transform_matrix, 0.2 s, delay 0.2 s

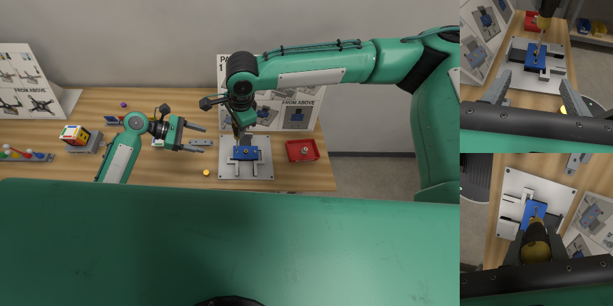R 447 -1 197, -1 0 -100, 87 49 0, 33. L 440 124 131, 5 -90 -44, -100 -5 0, 74. Base. Head 4 63. Camera 118 5 677, 45 3 -89, 6 -100 0
right matrix: -0.494 0.869 -0.005 0.447 0.869 0.494 0.001 -0.001 0.004 -0.004 -1.000 0.197; gripper: 0.033
left matrix: 0.019 -0.999 0.050 0.440 -0.443 -0.054 -0.895 0.124 0.896 -0.005 -0.443 0.131; gripper: 0.074
base: 0.000 0.000 0.000
head: 0.062 1.100

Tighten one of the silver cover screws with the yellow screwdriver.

right matrix: -0.994 0.112 -0.004 0.446 0.112 0.994 -0.005 -0.001 0.003 -0.005 -1.000 0.198; gripper: 0.000
left matrix: 0.019 -0.999 0.050 0.440 -0.443 -0.054 -0.895 0.124 0.896 -0.005 -0.444 0.131
head: 0.060 1.098
